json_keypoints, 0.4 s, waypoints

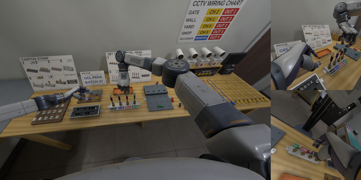R 542 -1 180, 0 1 -100, -100 8 0, 19, tips 15 30 125, 24 63 126, 7 64 126, -10 40 66, -21 39 59. L 533 249 175, 3 -73 -68, -92 24 -30, 10, tips 15 -29 124, 15 -64 125, 7 -44 74, -10 -40 66, -21 -39 60. Base. Head -7 49. Camera 128 -9 654, 66 -8 -75, -12 -99 0
{"right": {"points": [541.5, -2.0, 299.6, 561.2, -2.7, 179.6, 522.2, 0.5, 179.6], "thumb": [15.1, 29.6, 124.7], "index": [23.5, 63.5, 125.8], "middle": [6.5, 64.0, 125.6], "ring": [-9.9, 40.3, 65.8], "little": [-21.2, 39.1, 59.4]}, "left": {"points": [529.9, 336.7, 256.5, 519.6, 252.6, 170.3, 547.2, 245.2, 179.3], "thumb": [15.2, -29.0, 124.0], "index": [15.4, -64.3, 124.9], "middle": [6.5, -43.7, 74.1], "ring": [-9.9, -40.1, 66.0], "little": [-21.0, -39.0, 59.5]}, "base": [0.0, 0.0, 0.000], "head": [-0.120, 0.849]}

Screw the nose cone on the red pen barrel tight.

{"right": {"points": [542.3, 5.1, 299.9, 560.9, 11.3, 179.9, 523.3, 0.0, 179.9], "thumb": [15.2, 29.4, 124.7], "index": [23.6, 63.4, 125.9], "middle": [6.5, 64.5, 125.8], "ring": [-9.9, 40.4, 65.7], "little": [-20.4, 38.9, 59.4]}, "left": {"points": [529.9, 336.8, 256.5, 519.5, 252.6, 170.2, 547.4, 245.2, 179.3], "thumb": [15.2, -28.5, 124.0], "index": [15.3, -64.4, 124.8], "middle": [6.4, -43.6, 73.4], "little": [-20.7, -39.0, 59.6]}, "base": [0.0, -0.1, 0.000]}
